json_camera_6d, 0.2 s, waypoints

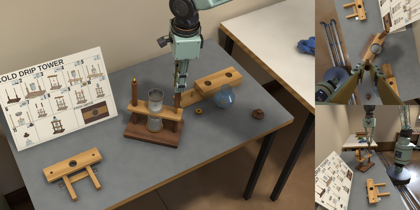R 77 -74 1406, -4 67 74, -14 -74 66, 19. Base. Camera 1275, 3 -67 -74
{"arm": {"position": [0.077, -0.074, 1.406], "rotation": [-0.990, 0.077, -0.117, -0.136, -0.736, 0.663], "gripper": 0.019}, "base": [0.000, 0.000, 0.000]}

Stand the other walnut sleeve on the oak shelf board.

{"arm": {"position": [0.076, -0.058, 1.423], "rotation": [-0.989, 0.082, -0.120, -0.141, -0.733, 0.665], "gripper": 0.000}, "base": [0.000, 0.000, 0.000]}
